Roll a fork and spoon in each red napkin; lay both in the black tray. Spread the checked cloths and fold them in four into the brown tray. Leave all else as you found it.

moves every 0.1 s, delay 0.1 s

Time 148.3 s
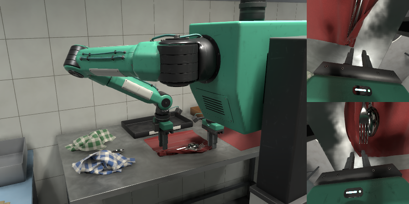C516 R568642539500600500458500591023e646558578 L508631516500600500542500409026e436529482

R500507499
hold
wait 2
R501502499500500500497
hold
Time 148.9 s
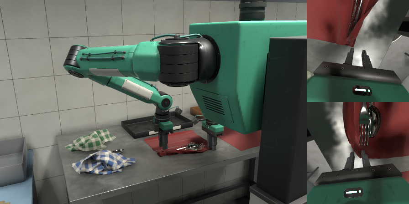C516 R568644539500600500458500591023e646559577 L508631516500600500542500409026e436529482

R501502499499500500497
hold
R501502499500500500497
hold
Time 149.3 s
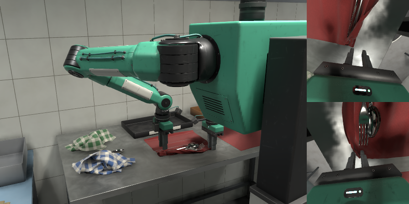C516 R568644539500600500458500591017e646559577 L508631516500600500542500409026e436529482

R501502498500500500497
hold
R501502498500500500497
hold
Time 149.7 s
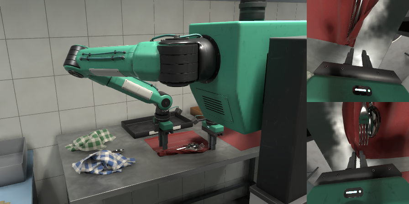C516 R568644539500600500458500591011e646559577 L508631516500600500542500409026e436529482

R501502499499500500497
hold
hold
hold
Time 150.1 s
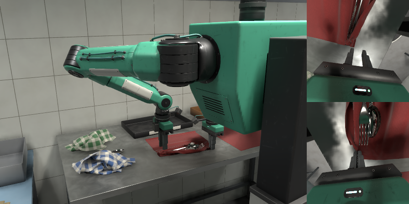C516 R568644539500600500458500591002e646559577 L508631516500600500542500409026e436529482

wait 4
R500499500500500500497
R500495500
R501491501499500499500
R501488502498500499505
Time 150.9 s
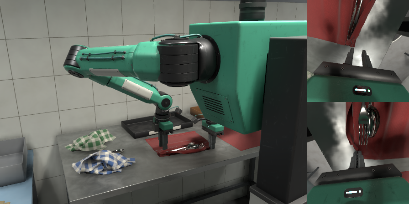C516 R568643539500600500458500591002e647558577 L508631516500600500542500409026e436529482

R500488504497500498500
R499489505496500498500
R498490506496500498500
R498491508495500498500
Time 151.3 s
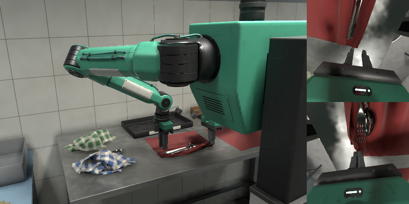C516 R568638540502600496458504591002e647555578 L508631516500600500542500409026e436529482

R497491508494500497500e498489504
R497492508494500497500
R498494506496500498500
R499496504497500499500
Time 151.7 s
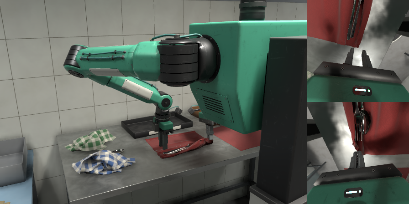C516 R567634544505599488459513590002e647551580 L508631516500600500542500409026e436529482

R500497502
R500499500
hold
hold
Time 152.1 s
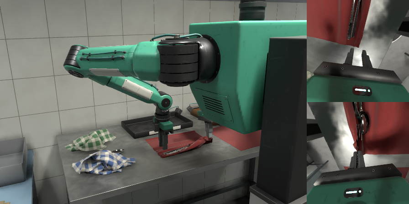C516 R566632546507599484459517589002e647550580 L508631516500600500542500409026e436529482

hold
R500501502498500499500
R498502505497500498500
R497503508495500497500
R496503510494500497500
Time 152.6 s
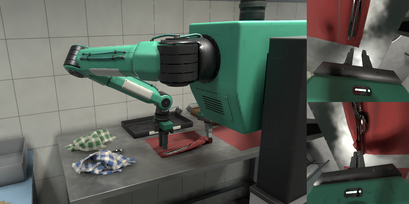C516 R566632547508598482459519589002e646550580 L508631516500600500542500409026e436529482

R496503511493500497500
R496504511493500497500
R496506510494500497500
R496508509494500497500
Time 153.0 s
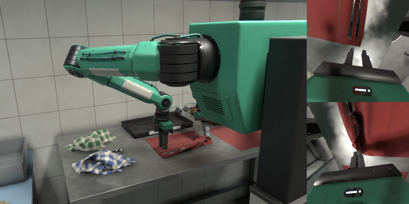C516 R565634551512596473460529587002e644551580 L508631516500600500542500409026e436529482

R496510508494500497500
R496510507494500497500
R497508506495500498500
R498505505497500499500
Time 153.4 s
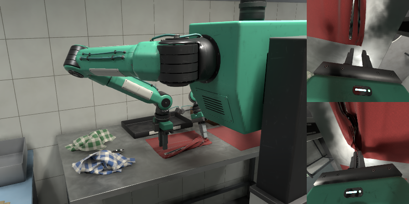C516 R563637556517591463462541583002e639554580 L508631516500600500542500409026e436529482

R500503502498500499500
hold
hold
hold
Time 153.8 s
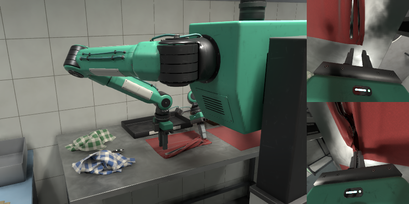C516 R562639557518590460462544581002e638555580 L508631516500600500542500409026e436529482

L504507500500500500506
L508513500
L510515499
L510514499
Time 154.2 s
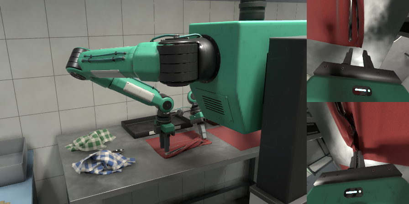C516 R562639557518590460462544581002e638555580 L510635517500600500542500409032e437531484

L507513499
L502511500
L500511500
L501511499500500500500
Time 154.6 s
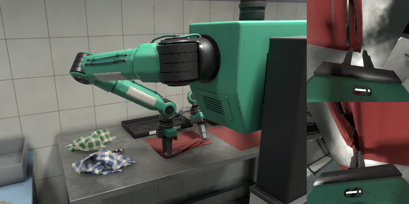C516 R562639557518590460462544581002e638555580 L513640517500600500542500409032e440536486

L501510499
L501509499
L501506499
L500503499
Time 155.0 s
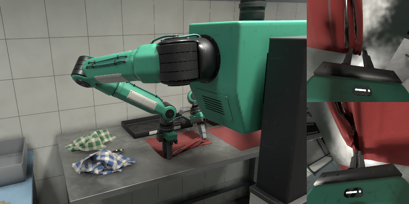C516 R562639557518590460462544581002e638555580 L513644517500600500542500409032e440539486

hold
hold
L500500500500500500497
hold
L500501499500500500497
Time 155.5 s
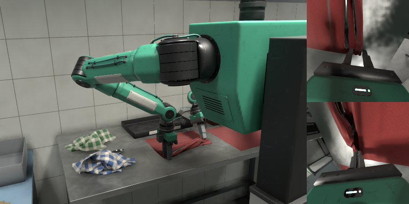C516 R562639557518590460462544581002e638555580 L513644517500600500542500409031e440539486

hold
L501501499500500500497
hold
L500500499500500500497
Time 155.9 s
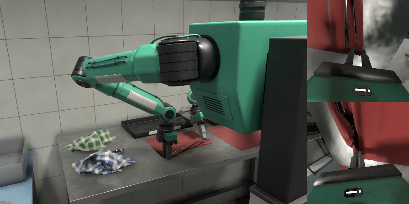C516 R562639557518590460462544581002e638555580 L513644517500600500542500409023e441539486

L500500499
L500501499500500500497
hold
L501501499500500500497
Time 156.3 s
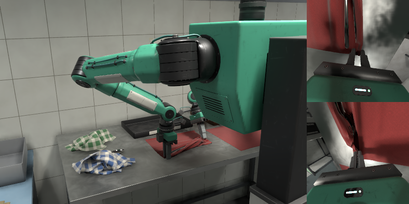C516 R562639557518590460462544581002e638555580 L513644517500600500542500409017e440539486

hold
L500500499500500500497
hold
L500501500501500500497
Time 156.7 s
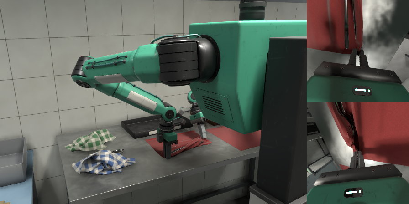C516 R562639557518590460462544581002e638555580 L513644517500600500542500409011e440539486

hold
L500501499500500501497
hold
L501500499500500500500
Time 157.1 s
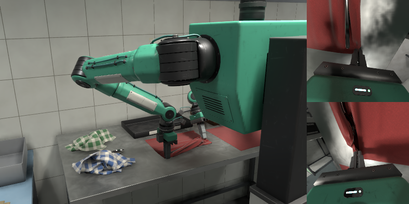C516 R562639557518590460462544581002e638555580 L513644517500600500542500409003e441539486

hold
hold
L500501499500500500508
hold
L500501499500500500508
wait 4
R500500499 L500498500499500500505
